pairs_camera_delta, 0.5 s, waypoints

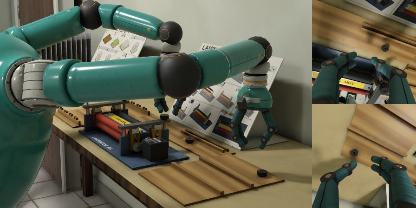R 248 97 1335, 0 97 24, -84 -13 52, 33, tips 0 -25 145, 12 24 146, -12 24 146. L 42 15 1619, -1 97 24, 70 18 -69, 33, tips 0 25 146, 12 -24 147, -12 -25 147. Base. Camera 1308, 0 -97 -24

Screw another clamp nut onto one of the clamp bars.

R: position x=+28 y=+33 z=-17 rotation rx=-0.2 ry=-18.1 rz=-4.9 grip=+1 thumb thumb_x=+0 thumb_y=+0 thumb_z=+0 index index_x=+0 index_y=+1 index_z=+0 middle middle_x=+0 middle_y=+0 middle_z=+0 | L: position x=+48 y=+30 z=-37 rotation rx=+0.3 ry=-46.4 rz=-11.6 grip=+1 thumb thumb_x=+0 thumb_y=+0 thumb_z=+0 index index_x=+0 index_y=+0 index_z=+0 middle middle_x=+0 middle_y=+0 middle_z=+0 | base forward=+0 left=+0 turn_left=+0.0
